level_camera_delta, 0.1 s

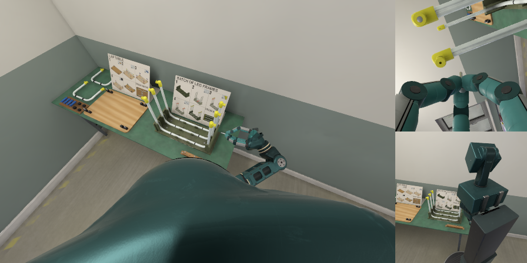R 150 570 305, -92 15 36, -18 64 -74, 0, tips 0 -6 151, 7 4 152, -7 4 152. Base. Camera 899, 0 87 49, 100 0 0

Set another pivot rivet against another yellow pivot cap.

R498483510504501512500t500510494i485491490m516491489 B500500500
